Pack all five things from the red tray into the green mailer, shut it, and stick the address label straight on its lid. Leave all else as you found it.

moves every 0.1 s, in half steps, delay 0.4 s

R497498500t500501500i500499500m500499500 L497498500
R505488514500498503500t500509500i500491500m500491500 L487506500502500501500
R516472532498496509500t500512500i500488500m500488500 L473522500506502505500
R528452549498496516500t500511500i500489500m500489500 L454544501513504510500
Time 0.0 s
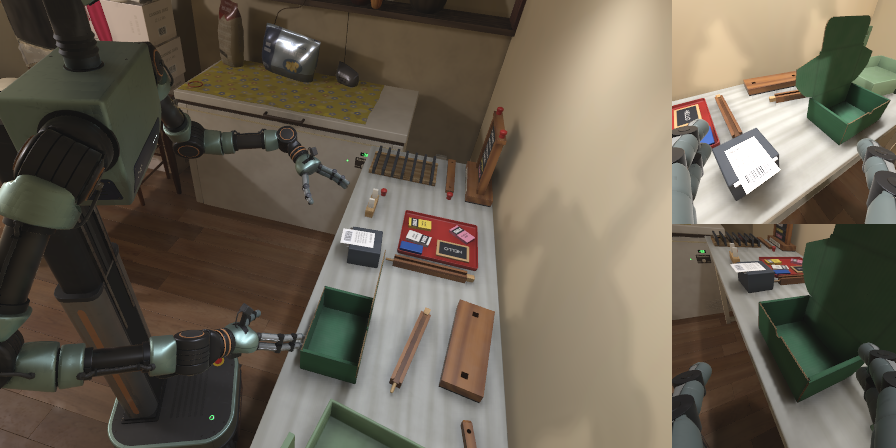C540 R480703393563549561575481437126t500425646i512574647m488574647e372648336 L510686513562538431425503434126t500575645i512426647m488426647e395662540

R537440558494498521500t500508499i500496499m500496499 L442564501519506512500
R544430551492504524500t500505500i500496500m500496500 L429576501522508514500
R551424536490516527500t500500501i500500499m500500499 L420580500524508518500
R549422515488530526500t500504502i500491501m500491501 L413582502526510519500
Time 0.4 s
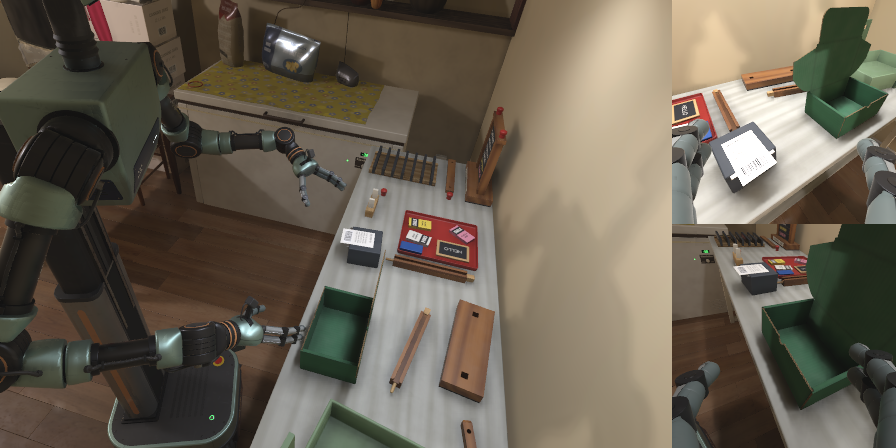C540 R483700398560552561577484438112t500435646i512564647m488564647e374650337 L506689512560542432424504435126t500575645i512426647m488426647e393662540

R542424491489542522500t500500499i500498500m500498500 L412578504526510519500
R532426474491548518500t500507500i500493501m500493501 L408574506526512519500
R525432466496550515500t500519500i500486501m500486501 L407568507524512518500
R522434464498552513500t500502500i500498500m500498500 L401564508526512519500
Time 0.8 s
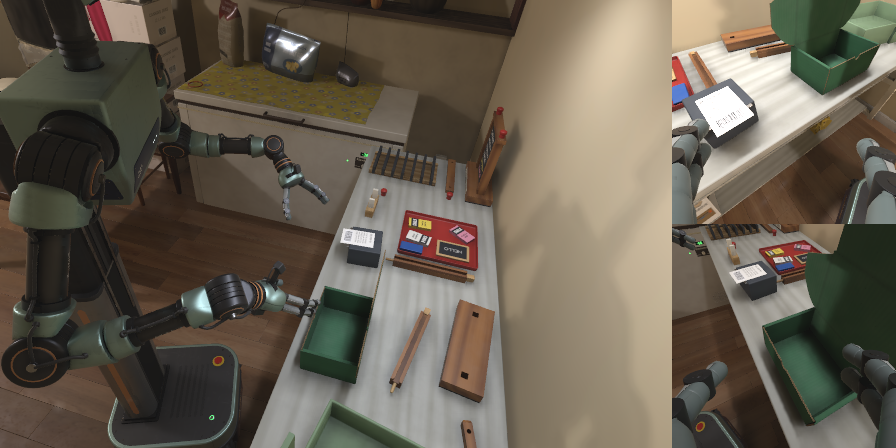C540 R493686407553565554575494434103t500439646i512560647m488560647e385660347 L491706513551559437420505440126t500575645i512426647m488426647e384663540

R519436464497552510500t500495499i500505499m500505499 L402560511526512519500
R515436466498550509500 L398556516526512519500
R513442467500546510500 L397552517526512519500
R508458476500534507500 L393546519526512519500
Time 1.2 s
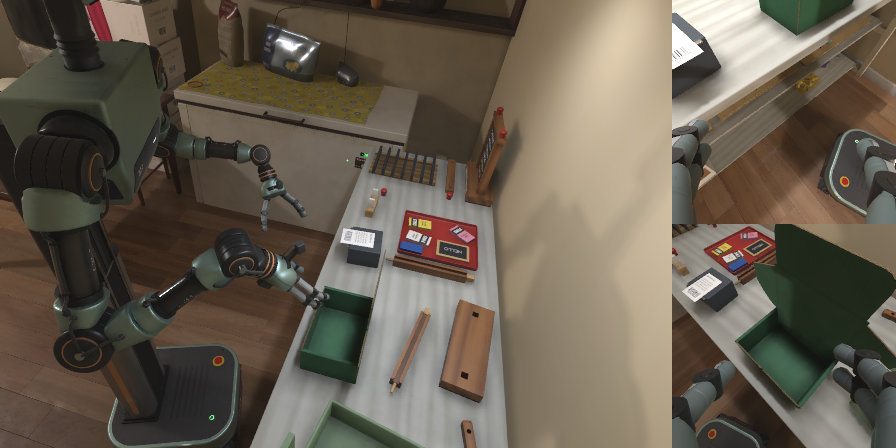C540 R500671401560574531548498412081t500451647i512549648m488549648e398666358 L471722515537576446415504448126t500575645i512426647m488426647e373663539

R501480488500516503500 L391542518524514521500
R498496496500504500500t500499500 L390534522524514521500
L388528523527514520500
L391522525527514520500
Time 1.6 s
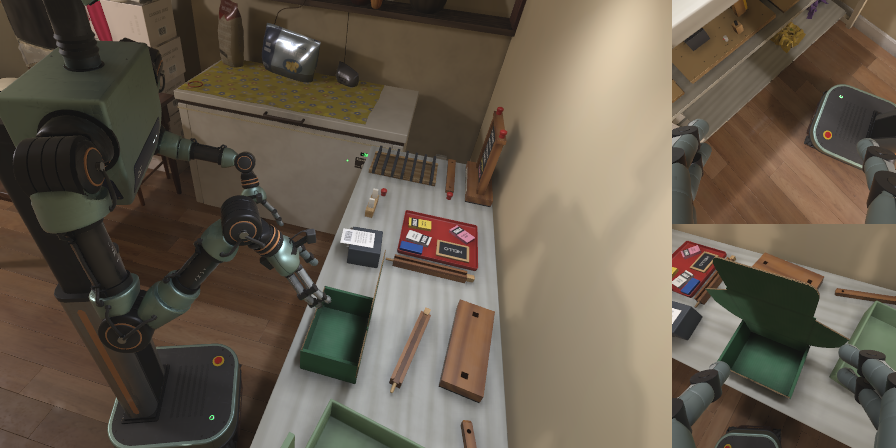C540 R504658394561578510515500401097t500442646i512557647m488557647e412668370 L450734518521589459410501456126t500575645i512426647m488426647e362661538

L402516524524514518500
L419510521518512516500
L439506514513508512500
L466502509510506507500
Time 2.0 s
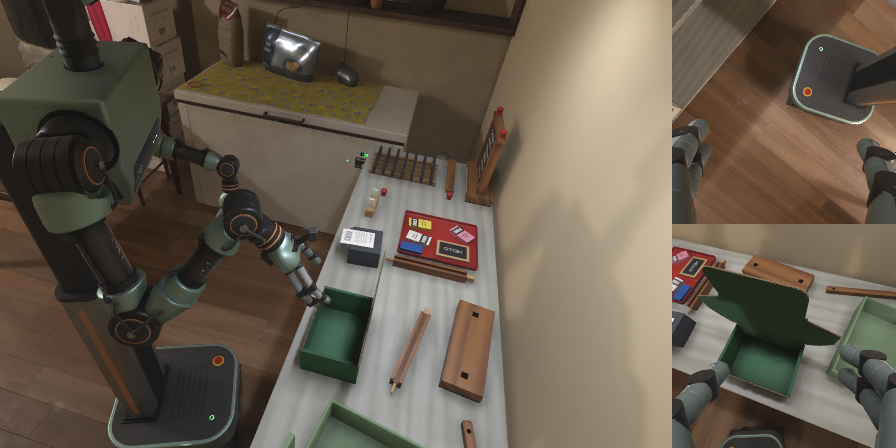C540 R504657393561579507511500401098t500441646i512557647m488557647e415668373 L426742524504597475407495465126t500575645i512426647m488426647e351656537

hold
L497498500
hold
hold
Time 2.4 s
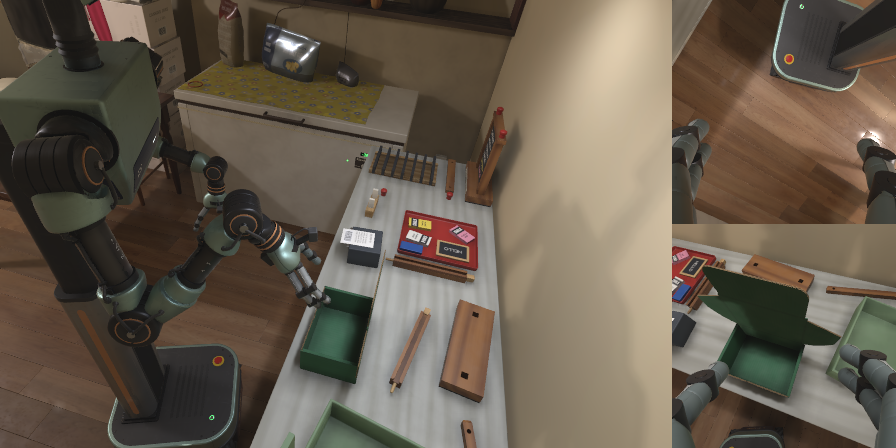C540 R504657393561579507511500401099t500441646i512557647m488557647e415668373 L410744528493599488405489471126t500575645i512426647m488426647e343652536

hold
hold
R497496498 L497498498
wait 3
B501501501
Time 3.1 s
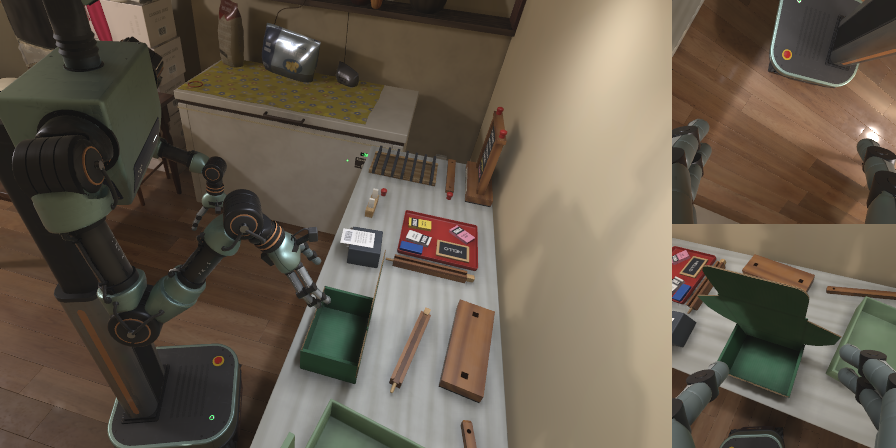C540 R504657393561579507511500401099t500441646i512557647m488557647e415668373 L410744528492599489405489472126t500575645i512426647m488426647e342652535

B505505503
B511510506
B516515509
B521520512
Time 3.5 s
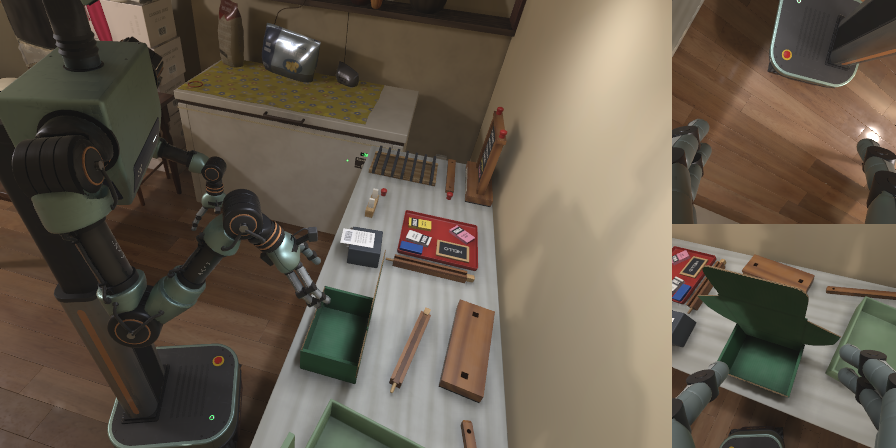C540 R504657393561579507511500401099t500441646i512557647m488557647e415668373 L409744528492599489405489472126t500575645i512426647m488426647e342652535

B526525515
B531529518
B534533521
B538536523
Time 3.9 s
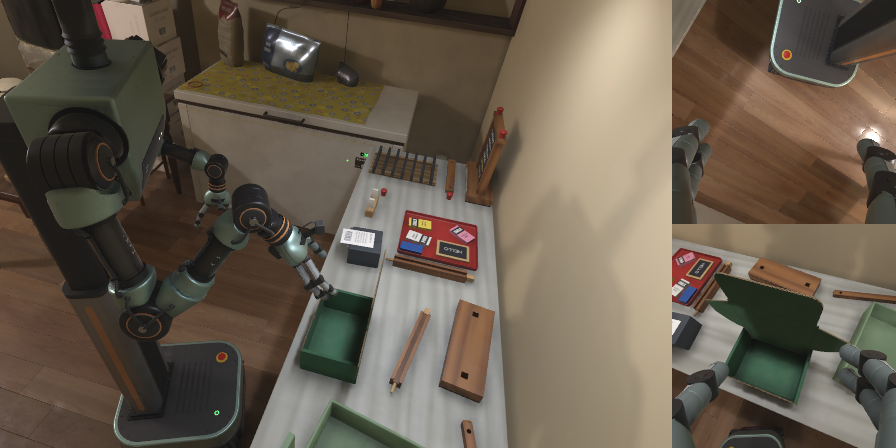C540 R508657400561579509513501401099t500441646i512557647m488557647e419668377 L412744533493599489405489470126t500575645i512426647m488426647e344652539

B541540525
B544543526
B547546528
R497498500 B550549530
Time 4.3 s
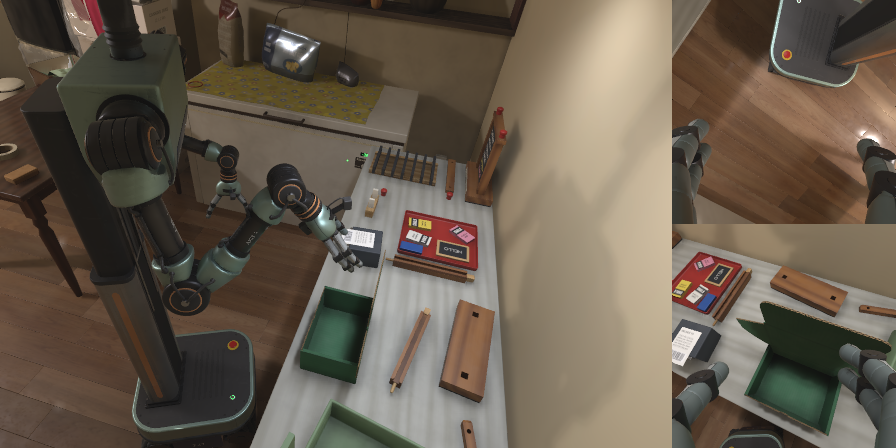C540 R523657422560579512519501402099t500441646i512557647m488557647e434668393 L419744550493599488407489464126t500575645i512426647m488426647e350652550

B551550531
B552551531
B554553532
B554552532
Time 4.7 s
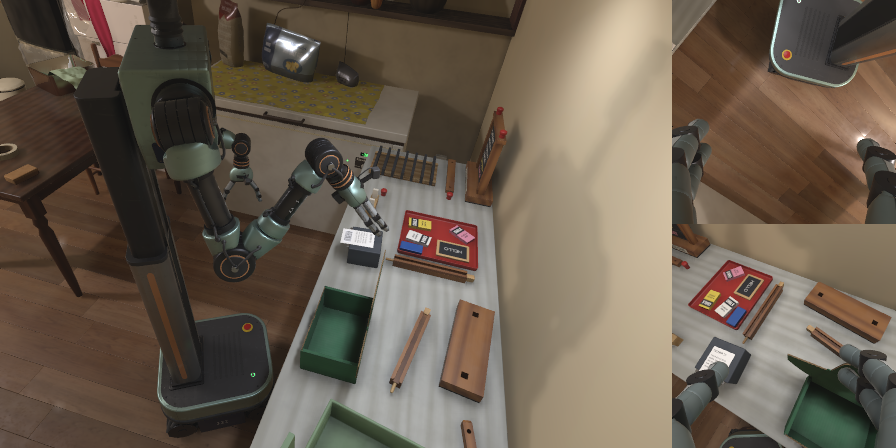C540 R541657455559579517527501404099t500441646i512557647m488557647e454668418 L427744574494599488410489457126t500575645i512426647m488426647e358652568

B552551532
B553552532
B550549530
B549547529
